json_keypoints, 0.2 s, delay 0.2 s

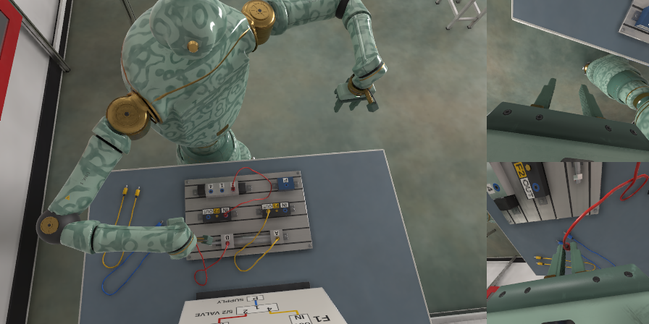R 333 -370 948, -26 -7 -96, 80 -58 -17, 12. L 420 342 1019, 1 0 -100, -58 -81 0, 46. Base. Camera 535 -291 1904, -23 25 -94, 70 72 2
{"right": {"points": [363.9, -362.1, 1064.0, 320.6, -361.0, 951.0, 345.8, -379.1, 945.6]}, "left": {"points": [418.8, 342.0, 1139.4, 401.0, 315.0, 1019.3, 439.1, 368.3, 1019.5]}, "base": [0.0, 0.0, 0.000]}

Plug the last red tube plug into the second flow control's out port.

{"right": {"points": [332.6, -316.4, 1057.1, 327.9, -274.7, 944.2, 345.6, -283.8, 941.9]}, "left": {"points": [418.5, 341.9, 1139.7, 400.8, 314.9, 1019.6, 438.9, 368.2, 1019.8]}, "base": [-0.1, 0.0, 0.000]}
